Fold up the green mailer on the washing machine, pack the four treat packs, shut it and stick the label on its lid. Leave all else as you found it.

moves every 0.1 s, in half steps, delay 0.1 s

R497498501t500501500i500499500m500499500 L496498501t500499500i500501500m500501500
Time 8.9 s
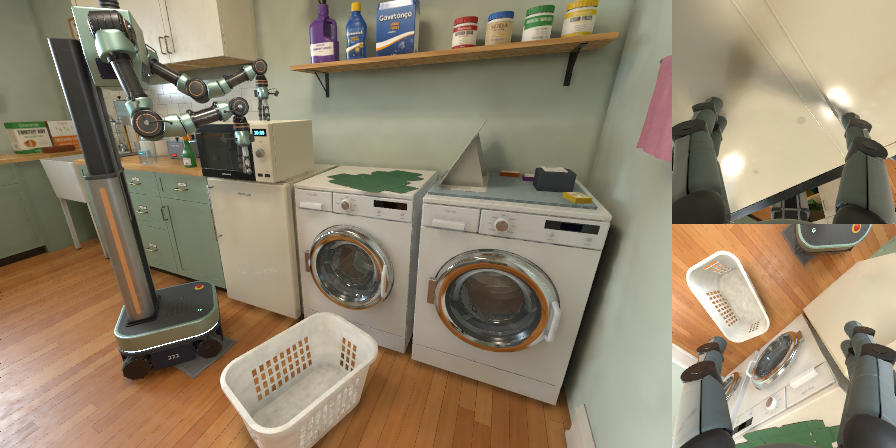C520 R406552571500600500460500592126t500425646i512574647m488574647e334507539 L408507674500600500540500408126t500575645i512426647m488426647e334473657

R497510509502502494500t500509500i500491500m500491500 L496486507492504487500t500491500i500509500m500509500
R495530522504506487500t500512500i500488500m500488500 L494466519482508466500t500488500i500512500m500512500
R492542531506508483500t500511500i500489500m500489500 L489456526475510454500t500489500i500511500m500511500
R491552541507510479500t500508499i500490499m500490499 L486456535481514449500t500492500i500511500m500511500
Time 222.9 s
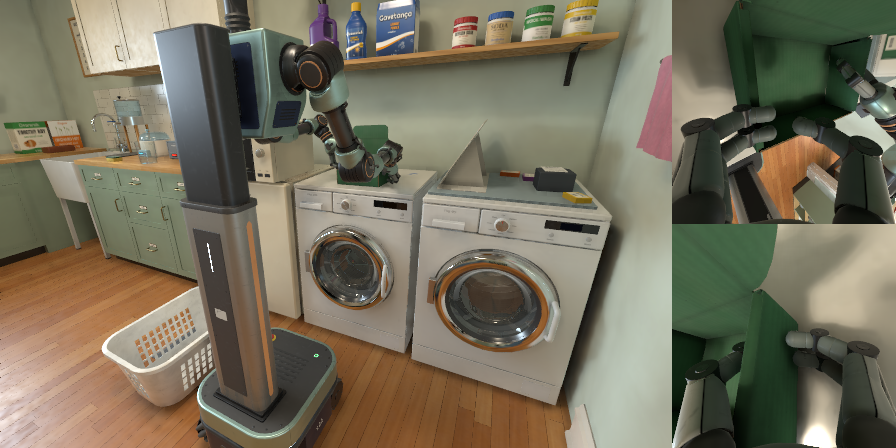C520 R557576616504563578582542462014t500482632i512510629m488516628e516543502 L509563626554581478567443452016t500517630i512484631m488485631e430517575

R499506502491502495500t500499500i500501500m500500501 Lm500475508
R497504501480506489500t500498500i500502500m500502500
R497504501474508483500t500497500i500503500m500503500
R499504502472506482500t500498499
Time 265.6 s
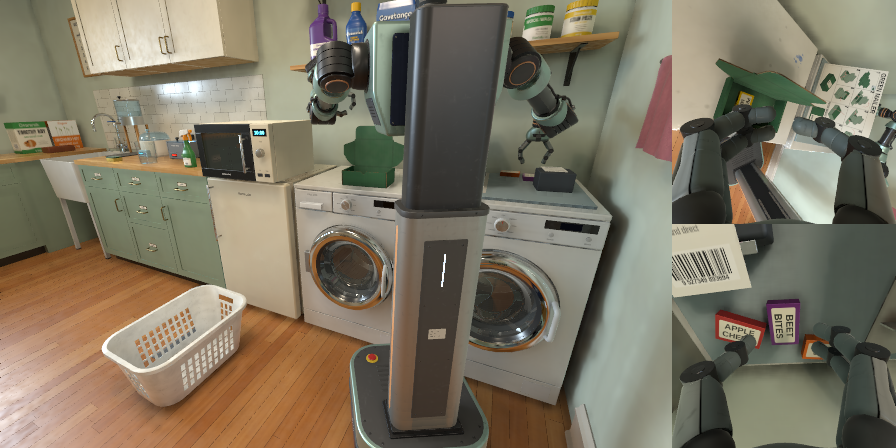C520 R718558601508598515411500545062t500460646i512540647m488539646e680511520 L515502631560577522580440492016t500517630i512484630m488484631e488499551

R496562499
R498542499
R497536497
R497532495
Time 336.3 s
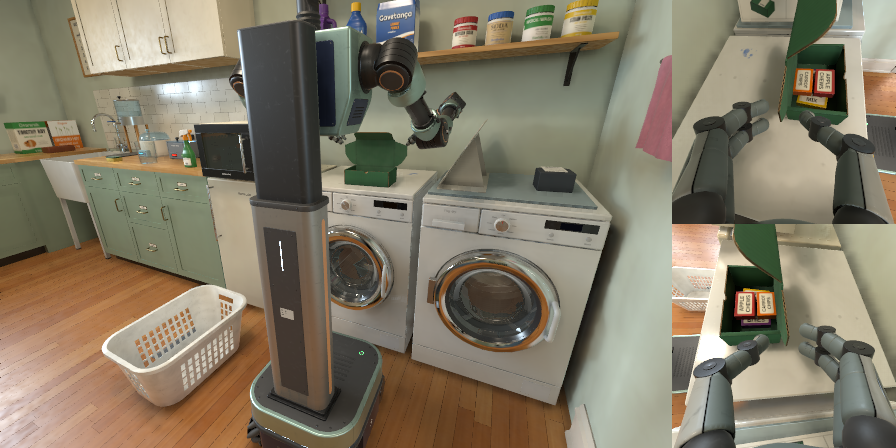C520 R584535616439565545547484587032t500475645i512525647m488524646e580520524 L505535652575565487471515406033t500526645i512476646m488476646e438522586

R494508517487500506500 L519506506
R483518513 L522518497
R475520511 L524520491500500500500
R476518509 L523518489
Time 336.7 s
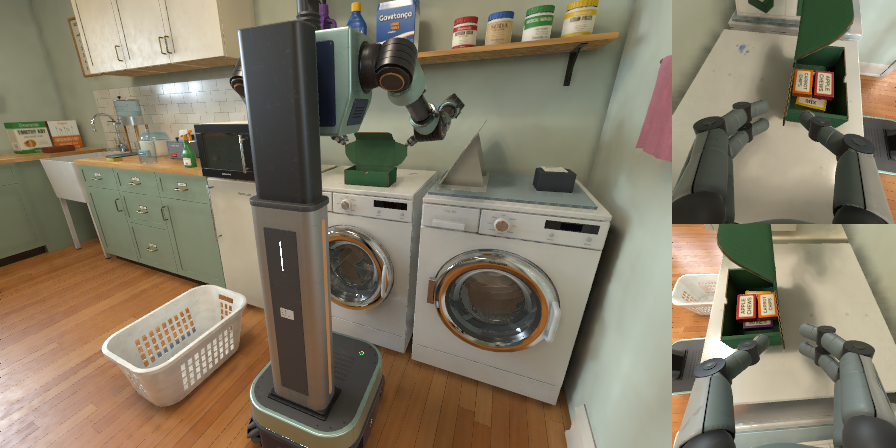C520 R583538620436566540548493588032t500475645i512525647m488524646e580515529 L508538653573566482470507405033t500526645i512476646m488476646e442517589

R478520509 L522520491
R477520511 L524520491
R485512506 L515512494
R496502501
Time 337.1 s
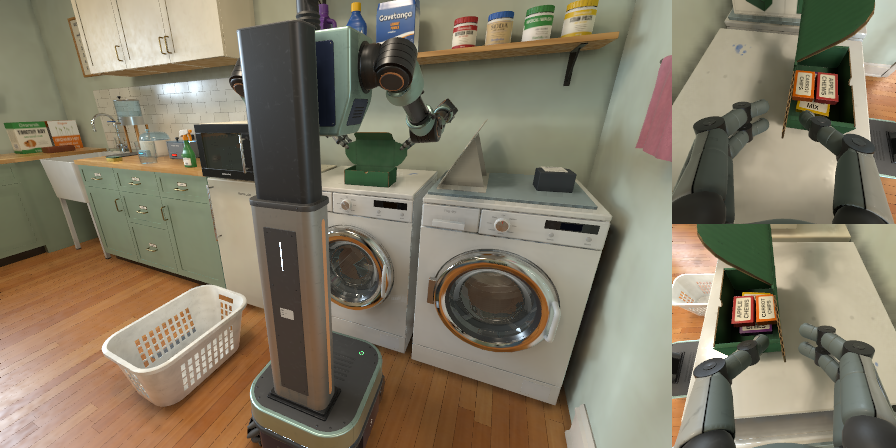C520 R578542623437566540548493588032t500475645i512525647m488524646e576516530 L514542652573566482470507405033t500526645i512476646m488476646e446518587

hold
Rt500504500i500496500m500496500 L499496496t500497500i500504500m500503500
Ri500495500m500495500 Lt500496500
Rt500504500i500495500 Li500504500m500504500
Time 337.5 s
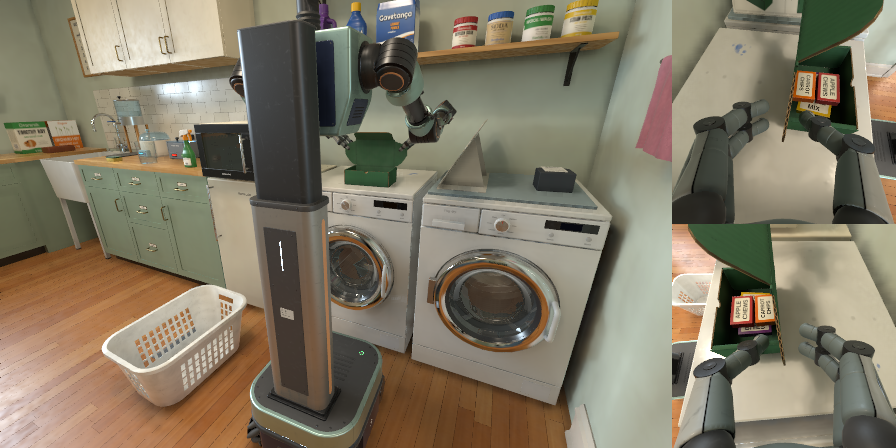C520 R578543623437566540548493588031t500475645i512524647m488524646e576516531 L514543651573566482470508405032t500525645i512476646m488476646e446519587

Rt500504500i500495500m500495500 Lt500496500i500504500m500504500
Rt500504500i500495500m500495500 Lt500496500i500504500
Rt500504500i500495500m500495500 Lt500496500i500504500m500504500
Rt500504500i500495500m500495500 Lt500496500i500504500
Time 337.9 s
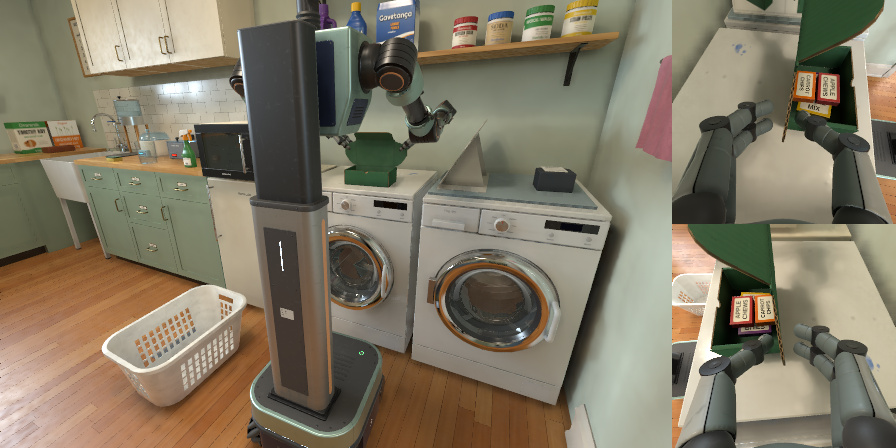C520 R578543623437566540548493588020t500481645i512518647m488518647e576516531 L514543651573566482470507405022t500520645i512481646m488480646e446519587

Rt500504500i500495500m500495500 Lt500496500i500504500m500503500
Rt500504500i500495500m500495500 Lt500496500i500504500m500503500
Rt500504500i500494500m500495500 Lt500496500i500504500m500503500
Rt500504500i500494500m500495500 Lt500496500i500504500m500503500
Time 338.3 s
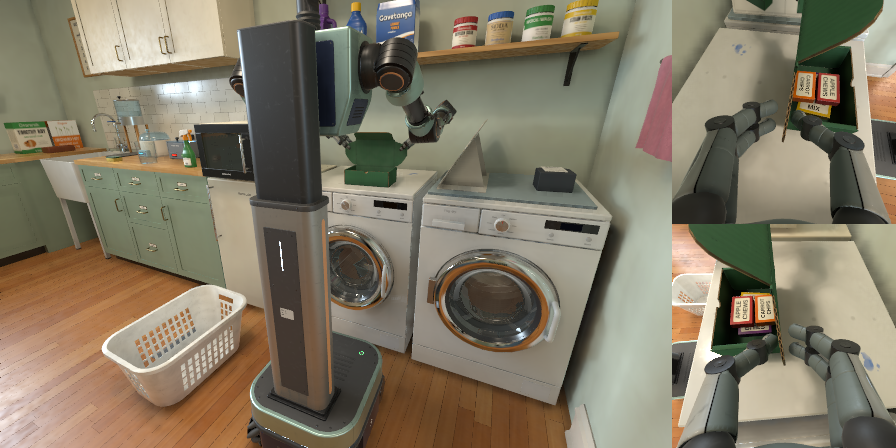C520 R578543623437566540548493588010t500485645i512512647m488512647e576516531 L514543651573566482470507405013t500515645i512486646m488484646e446519587

Rt500504500i500494500m500495500 Lt500496500i500505500m500503500
Rt500504500i500495500m500495500 Lt500496500i500505500m500503500
Rt500501500i500499500m500499500 Lt500496500i500505500m500503500
Rt500508496i500494496m500494496 Lt500498500i500505500m500503500
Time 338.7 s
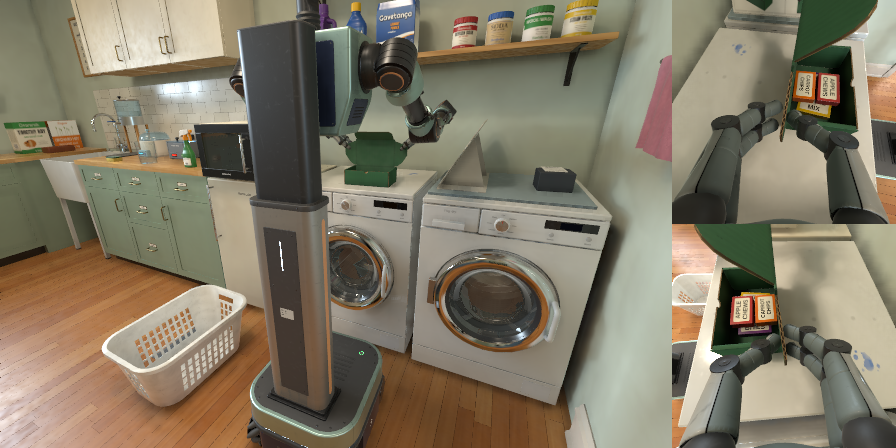C520 R578543623437566540548493588001t500489646i512506647m488507647e576516531 L514543651573566482470507405005t500511645i512491647m488487646e446519587

Rt500516491i500487493m500487493 Lt500501500m500503501
Rt500522488i500483491m500483491 Lt500502500i500500499m500504501
Rt500520489 Lm500504500
Rt500520489 Lm500505500
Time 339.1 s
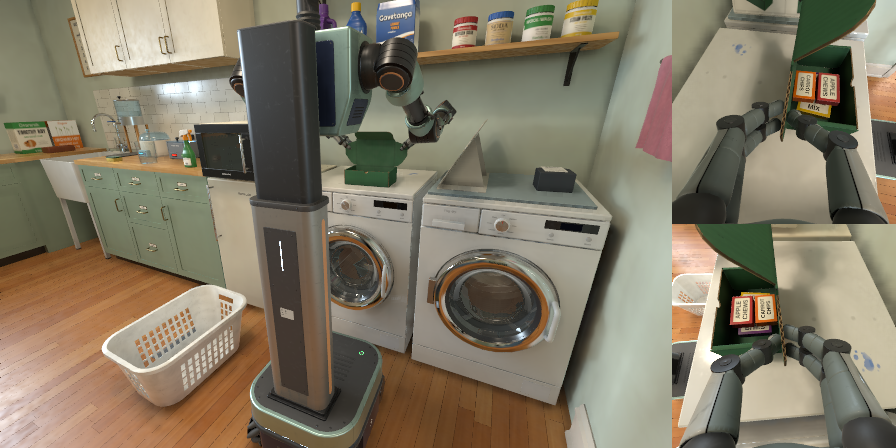C520 R578543623437566540548493588000t500491644i512505646m488506646e576516531 L514543652573566482470507405002t500511646i512493647m488491647e446519587

Lt500492497i500507498m500505498
Lt500483492i500514495m500511494
Lt500477488i500518492m500516491
hold
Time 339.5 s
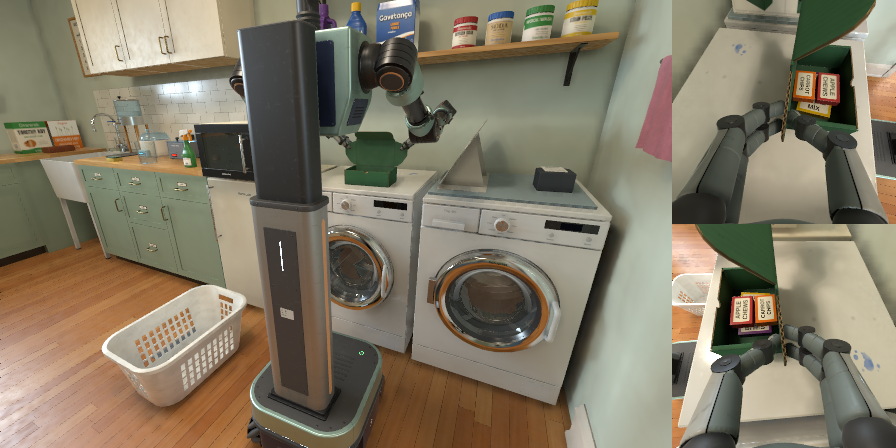C520 R578543623437566540548493588000t500491644i512505646m488506646e576516531 L514543651573566482470507405000t500509645i512495646m488494646e446519587

Li500517491
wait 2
R495498490500516500500 L495498490500486500500
R489498482502532501500 L492500480499470497500
R484500473501538503500 L492500472499464497500
R483498475501538504500 L495500471499464497500
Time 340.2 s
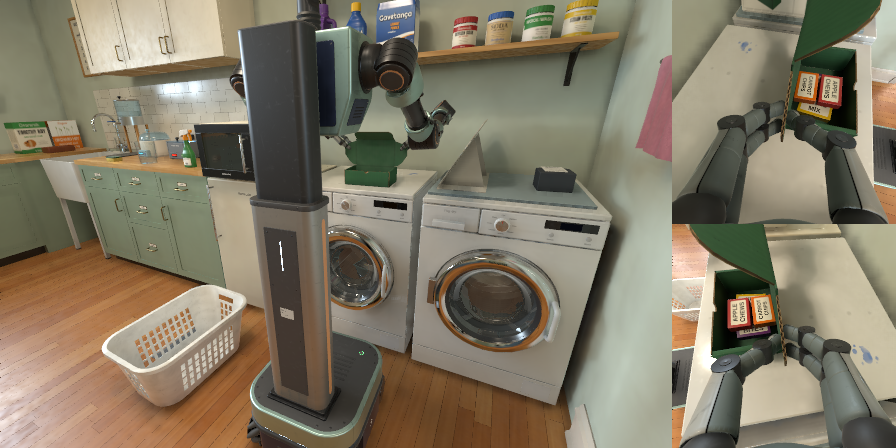C520 R577543622442566547557492582000t500491644i512505646m488506646e574523526 L514543650575565490480507402000t500509645i512495646m488494646e444525583

R481498481501538504500 L501500473499466497500
R477500486503538503500 L506500475499466497500
R474500489503536503500 L511500474499464497500
R469500492503536505500 L513500473497464495500
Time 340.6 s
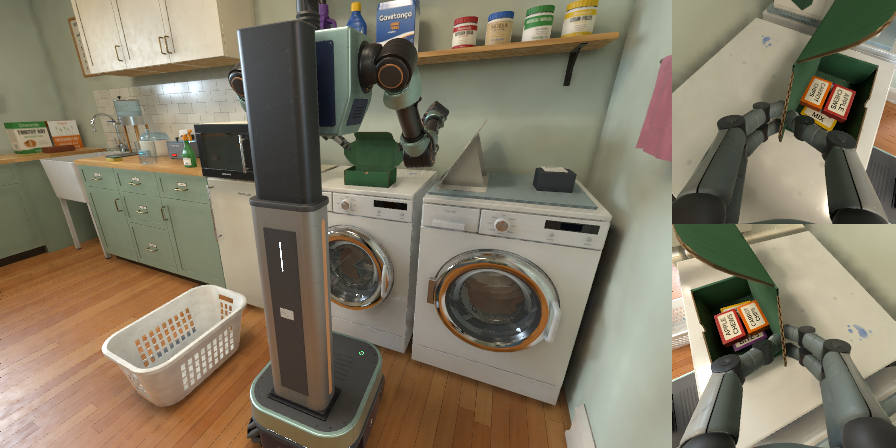C520 R574543618457565563579493561000t500491644i512505646m488506646e568536514 L513543646576565510507507400000t500508644i512495646m488493646e440536572

R468500496501536504500 L517500474497466495500t500481490i500519491m500517492
R466500499501536503500i500481490m500486493 L521500475499468496500
R468500502501536503500 L525502477499466496500i500521490m500515493
R468500500501532504500t500515493i500483493m500490496 L522502478499468497500t500485492i500517492m500510495
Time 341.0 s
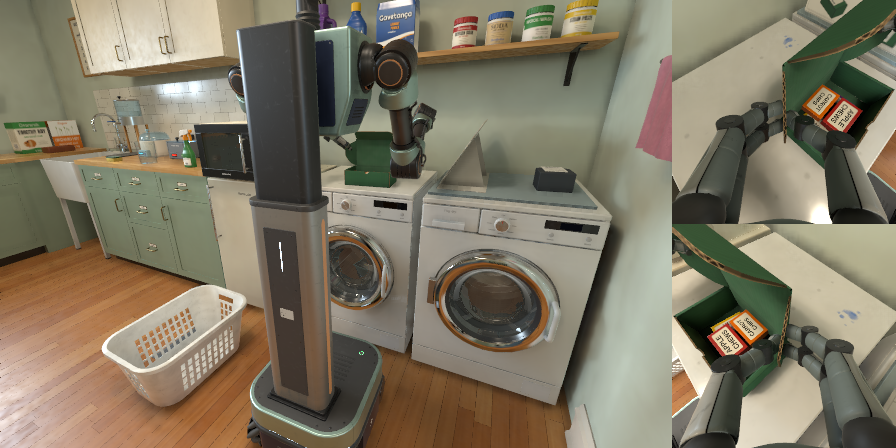C520 R570543616475563573593494537000t500491644i512509647m488504645e555543509 L514543641572563529533506406000t500508644i512493647m488495645e443543560

R471502492t500505498i500493498m500497499 L513502475t500494498i500507498m500503499
R475502487500498500500t500499500i500499500m500501500 L506502475498504499500t500500499i500501500m500498501
R477502492500488500500t500498499i500501500m500503500 L507502479498512499500t500501499i500500499m500497500
R478502497500486500500t500501499i500497500m500500499 L510502482500512500500t500498499i500504499m500499500
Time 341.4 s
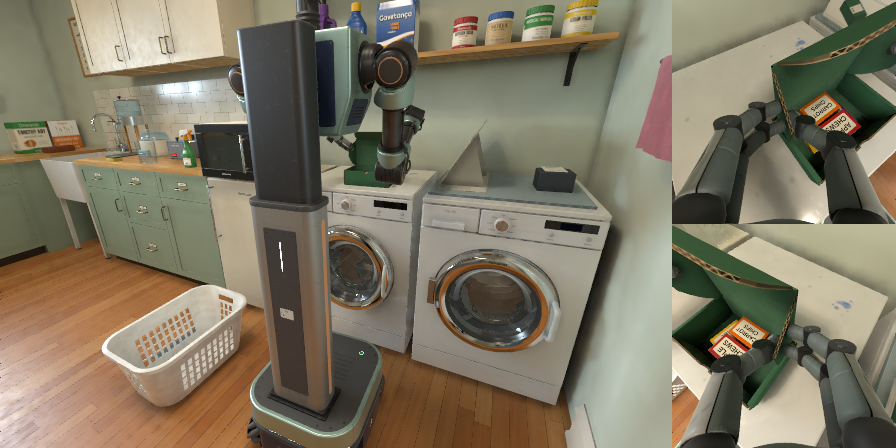C520 R566543614485562577597495522001t500490645i512511647m488505645e544546507 L516543637568562538546505411001t500510646i512490647m488495646e448546551

R479502499498486499500t500501499i500496499m500501500 L512502483499514502500t500499499i500504499m500498500
R478502501498486499500t500497499i500498498m500506500 L514502484499514502500t500503499i500502498m500494500
R478504503498486499500t500491500i500499497m500512501 L518504485500514500500t500510499i500499497m500489501
R477504505498484499500t500493500i500492496m500509501 L518504485500514500500t500506500i500506496m500494501
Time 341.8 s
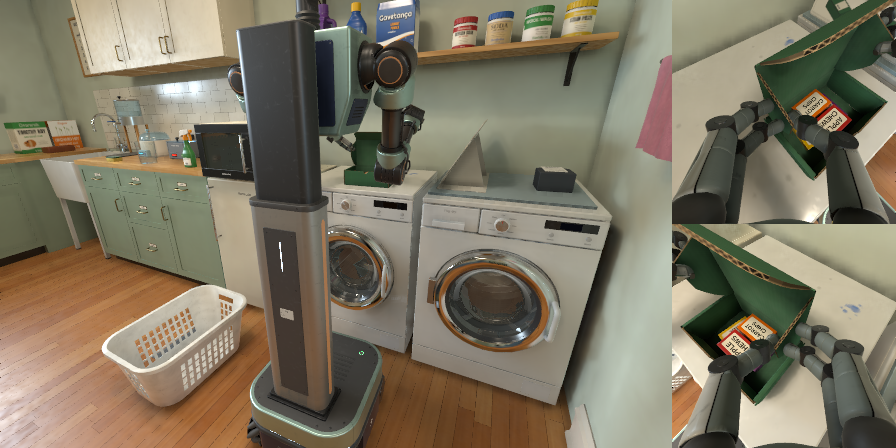C520 R562543613480562576595495530010t500487645i512522650m488507645e544546507 L517543634570563534539505408009t500512645i512480649m488492645e448546551

R477504505498484499500t500488500i500494495m500510501 L517502487499514502500t500511500i500503496m500490501
R477502505500486500500t500490500m500508501 L517502487499514502500t500510499m500492500
R479500506500486500500t500494500i500496496m500508500 L519500487500514500500t500509499i500504496m500491500
R487498502500488500500t500497500i500502498m500508500 L514498490500512500500t500504500i500501498m500493500
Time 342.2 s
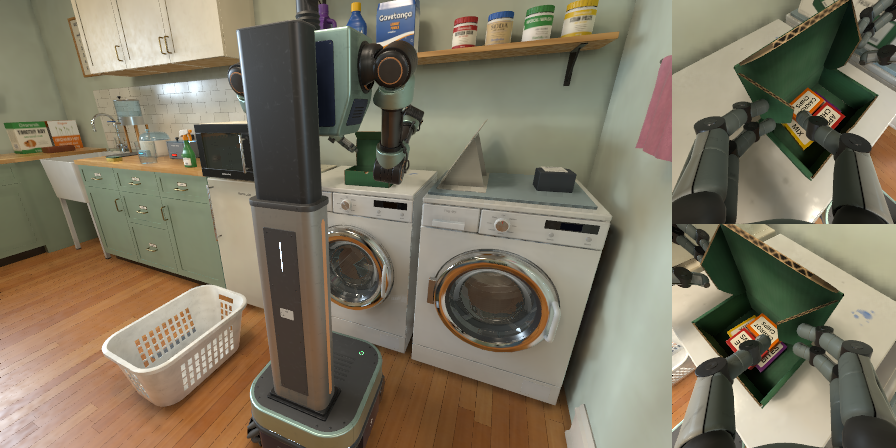C520 R558544614474563573593494537028t500475645i512521645m488519646e543545508 L520544632572563528532506405028t500524645i512476646m488482646e450546552

R504498495500498500500i500504500 L496496499500502500500i500499499m500494500
R522500491500508500500t500496500i500509501m500507500 L478498508500492500500t500503501i500494500m500492500
R531500489500508500500i500509502 L472498516500492500500i500493500m500494500
R534498492i500509502 L474498521500498500500i500494501
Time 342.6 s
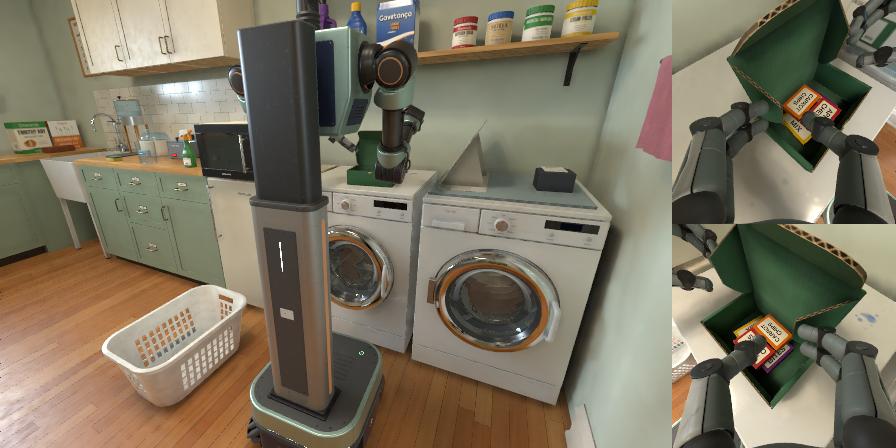C520 R559544614473563573592494539037t500471645i512524644m488527646e545545508 L519544632573563527531506405038t500529645i512475645m488474646e449546552

R534496501500492500500i500507502 L479496527500508500500
R533496503498486499500t500495500i500509501m500505500 L479494527500514500500t500505500i500495502m500495500
R528484486498490499500t500489500i500514500m500511500 L470484513500510500500t500511500i500490501m500489500
R519470468i500508500 L464472494
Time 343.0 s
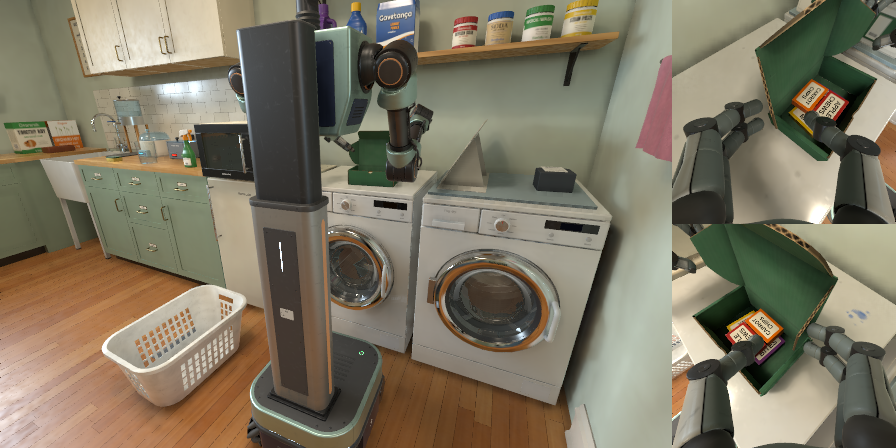C520 R567544613470563571590495542047t500468645i512534646m488531646e555544508 L514543637574563524527505404046t500532645i512468646m488469646e442544559

R514462458i500503500 L460462482
R513466460 L461464483
R508480475 L478480491
hold
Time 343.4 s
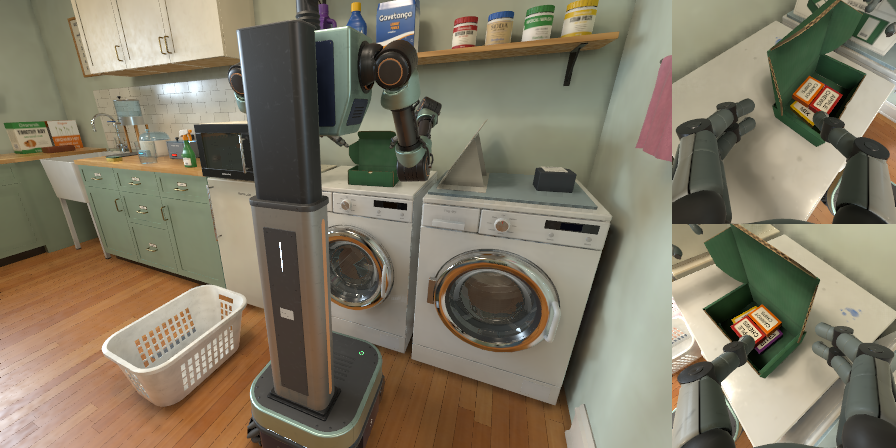C520 R570537606469563571590494544065t500458645i512542646m488540646e563544503 L506537635574563523525506403065t500542645i512460646m488460646e433543562

hold
hold
hold
hold
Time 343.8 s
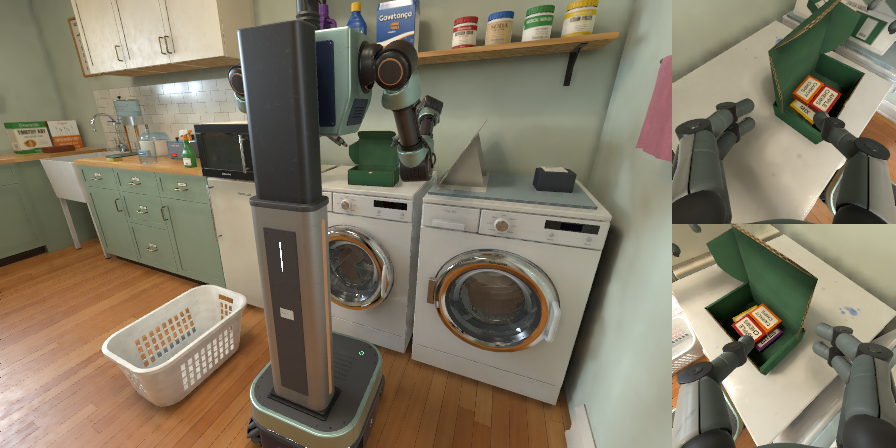C520 R571537606469564571590495544066t500458645i512541646m488541646e564544503 L506537636574563523525505403065t500542645i512460646m488459646e432543563

R522496509498486493500 L491494527506516515500
R549494523494472485500 L487490557512532527500
R573492535492464480500 L497490571516546528500
R577492540491456476500 L511496563518554527500
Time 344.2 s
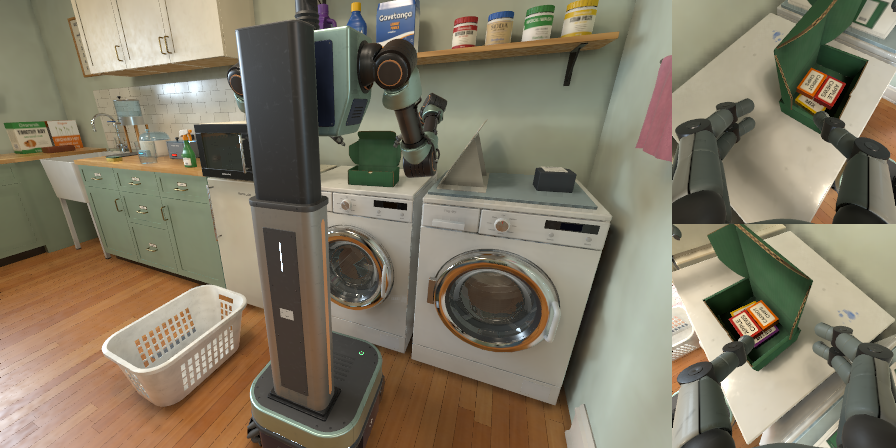C520 R576536607466567566584491553066t500458645i512541646m488541646e569539507 L504536641570569517513512401065t500542645i512460646m488459646e435538571

R562490542494450475500 L528498543520560521500
R537494542497448476500 L542502525520562515500
R508500545502444475500 L549504518522562511500
R487506546506444477500 L545506517518554508500
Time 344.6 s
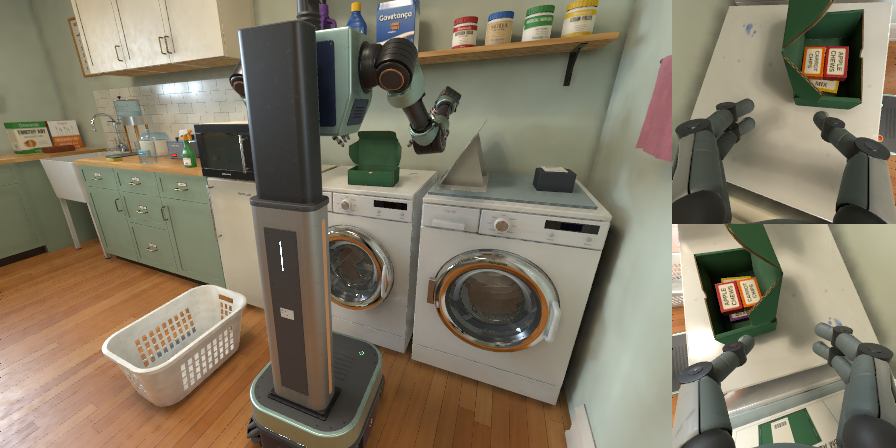C520 R589535617457576549557482580066t500458645i512541646m488541646e578522524 L510536652562579498467524408065t500542645i512460646m488459646e447522584

R479508546507448479500 L528504509511534506500
R479508539506456483500
R482502522504472489500 L497498497503502499500
R491498503504490495500 L495498496503500499500
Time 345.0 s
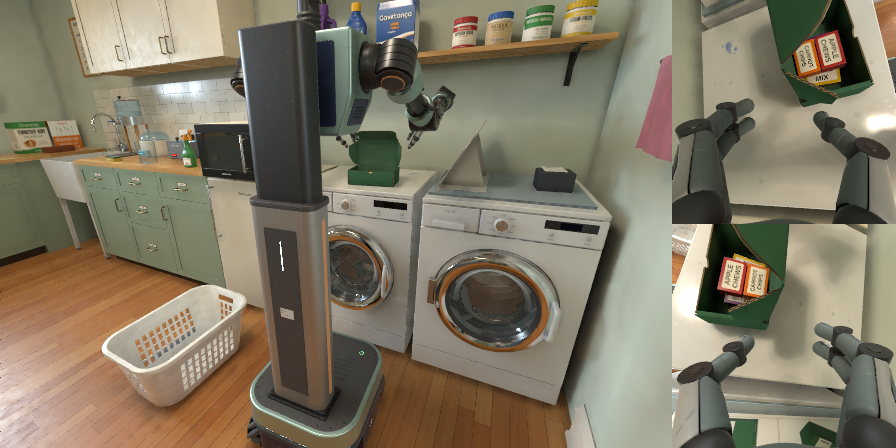C520 R586537627452581534519472594066t500458645i512541646m488541646e576504538 L517538654556582489443528423065t500542645i512460646m488459646e455512589

hold
hold
R501500496
hold
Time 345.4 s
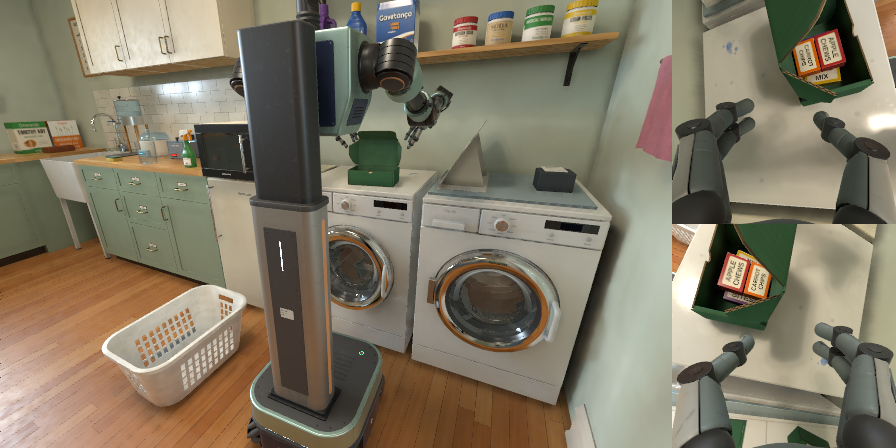C520 R585537628452582533514470594066t500458645i512541646m488541646e575503539 L516538654557582490443530423065t500542645i512460646m488459646e454513589

hold
R497498497
hold
hold
hold
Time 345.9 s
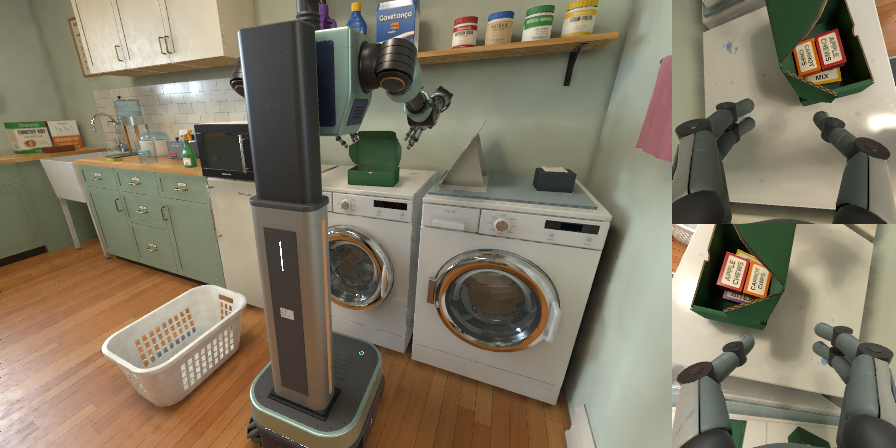C520 R585538628452582533514470594066t500458645i512541646m488541646e575503539 L516538654557582490444530423065t500542645i512460646m488459646e454513589

R497498495
R493500496501496498500t500501500 L500498494500504500500t500499500i500501500m500501500
R477506501506478496500t500504500i500497500m500497500 L516504484507524498500t500495500i500503500m500503500
R460510506513464492500 L533512477516542497500t500497500
R461512504511470493500t500504500i500497500m500496500 L533512477511532497500t500495500i500504500m500504500
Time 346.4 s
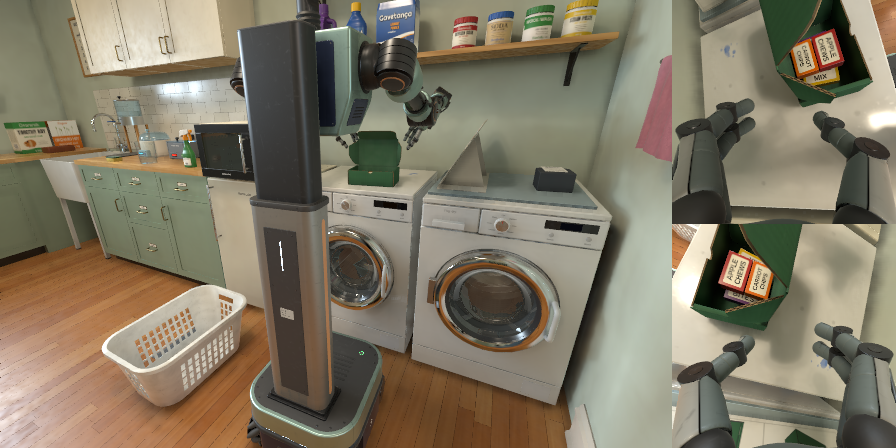C520 R583539628451582531507469595064t500459645i512541646m488540646e575502540 L517538653556582487438531428064t500541645i512460646m488460646e455512589

R469510498503484497500t500511499i500491500m500491500 L520508479504510499500t500489498i500509499m500509499
R472504495500490500500t500504500i500495500m500496500 L513504479t500499500i500501500m500501500
R473504491500492500500t500503500m500497500 L511504478t500493499i500506500m500506500
R476502490500494500500t500509499i500492499m500492499 L511504480t500487498i500511499m500511499
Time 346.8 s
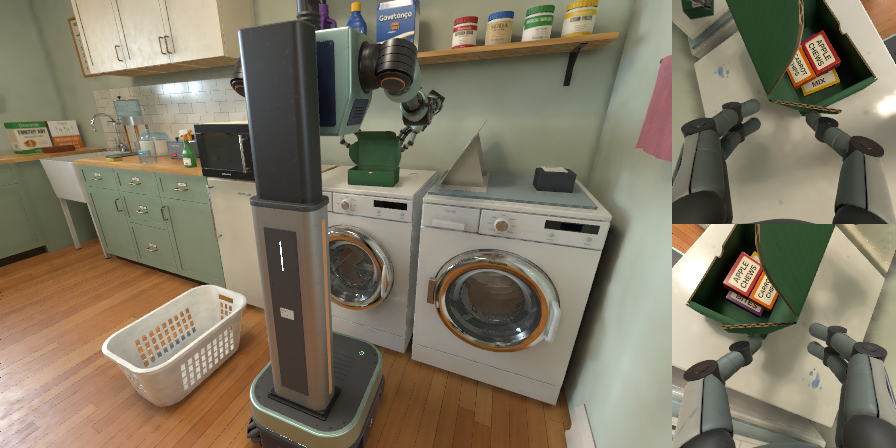C520 R576541629449582526491464593049t500467645i512534646m488533646e571502541 L523541649555582484429536439049t500533645i512467646m488466646e459512587

R479502493t500503500i500495500m500495500 L510504482t500485497i500512498m500512498
R480502496500498500500i500496500 L511502485t500481495i500515497m500515497
R480500496500498500500t500503500i500497500m500497500 L511500487t500506502i500497501m500498501
R487500496t500509498i500494499m500494499 L508498490t500511503i500494502m500494502
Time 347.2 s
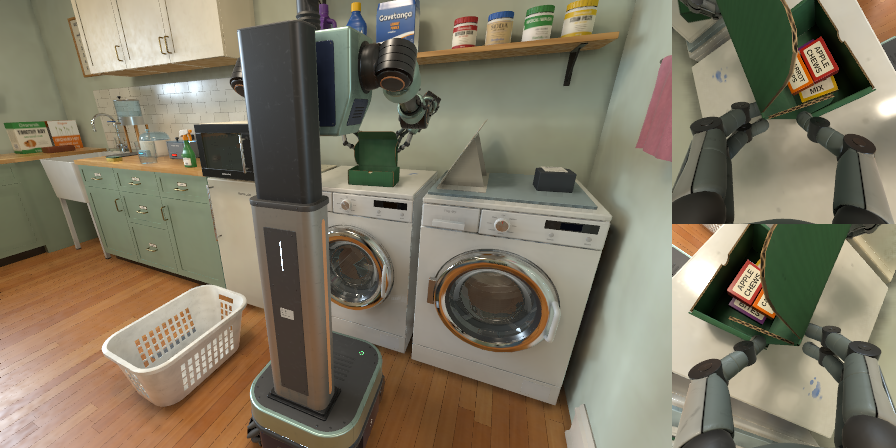C520 R571542628449582525488464593041t500471645i512529646m488529646e569505541 L525542645555582484429535439026t500521642i512477644m488477645e460515585

R493500496502500501500t500507499i500496499m500496499 L503498492501500498500t500515504i500491503
R496500488512500496500t500498501i500501501m500502501 L498502487510500495500t500510502i500496501
R492502478522500492500t500494502 L493506477522500492500i500499500
R489506471528500491500t500493502i500503501 L489508469528500491500t500503501
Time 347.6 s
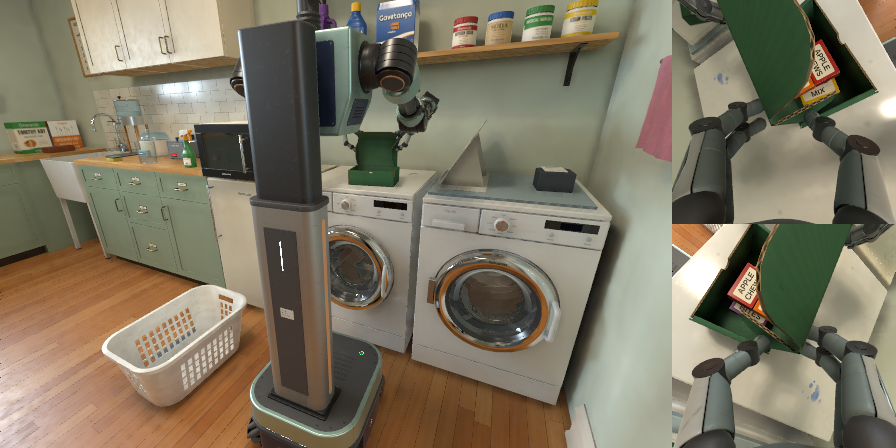C520 R570543628449582527487462591032t500475644i512525646m488525646e567510539 L526542644556582486430538440044t500532646i512471647m488472646e460518583

R487508468531500489500t500495501 L489508469532500487500t500500501
R487512468532500487500 L489510469532500485500
R487512470534500488500 L489512471532500487500t500498500
R488514473534500488500 L491514472532500487500t500497499
